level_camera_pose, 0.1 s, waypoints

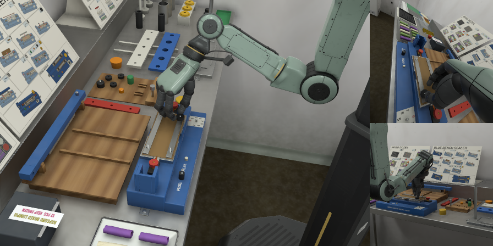R 7 747 931, 0 100 0, -77 0 -63, 16, tips 21 41 146, 30 76 149, 7 77 148, -13 48 75. Base. Camera 855, 3 65 76, 100 -4 0
R502687483500600500423500437016t500500500i500500500m500500500r500500500 B500500500

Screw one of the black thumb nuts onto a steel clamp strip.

R504688483500600500423500436031t498489503i501505501m501505502r500500505
